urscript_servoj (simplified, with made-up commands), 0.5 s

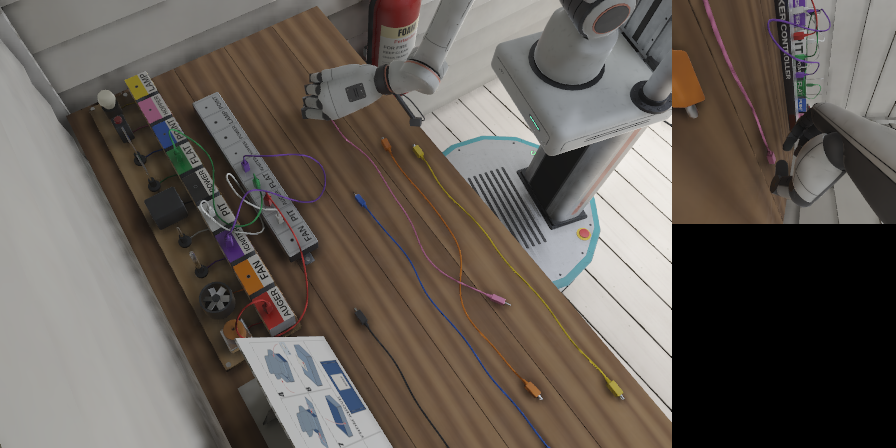R joints 5 32 135 43 -59 -49, 604 -165 28, 25 -71 -65, 96 25 10, 8, tips 24 45 155, 25 88 157, 9 61 105, -14 57 94, -31 55 84. Torso joints 582. Base. Camera 864 703 1119, -15 -44 -89, -94 34 0
servoj([0.0849, 0.5503, 2.3534, 0.7496, -1.0232, -0.8548])
rq_move(239)
set_thumb([0.024, 0.045, 0.155])
set_index([0.025, 0.088, 0.157])
set_middle([0.009, 0.061, 0.105])
set_ring([-0.014, 0.057, 0.094])
set_little([-0.031, 0.055, 0.084])
set_torso([0.582])
set_base([0.000, 0.000, 0.0000])

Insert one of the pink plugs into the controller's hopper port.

servoj([0.1156, 0.6342, 2.3247, 0.6988, -1.0817, -0.8022])
set_thumb([0.025, 0.045, 0.155])
set_index([0.025, 0.088, 0.156])
set_middle([0.009, 0.062, 0.106])
set_ring([-0.014, 0.057, 0.093])
set_little([-0.030, 0.056, 0.084])
set_base([0.000, 0.000, 0.0002])
